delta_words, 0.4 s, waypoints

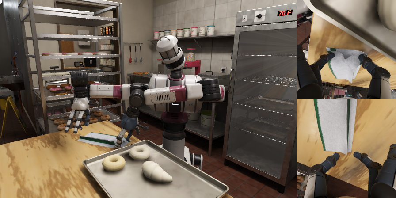R -327 366 924, 0 100 0, -24 0 -97, 36, tips 0 -27 145, 23 102 129, 0 26 147, -23 102 129. L -120 430 878, -30 95 12, -42 -1 -91, 63, tips 0 41 144, 23 -103 129, 0 -39 146, -23 -102 130. Camera 1350, 0 24 97, 100 0 0

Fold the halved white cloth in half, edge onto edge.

R right 0 close 1t500500500i500500500m500500500r500500500 L left 2 down 3 near 4 tipaway 0 open 17t500506501i500501500m500487501r500499499
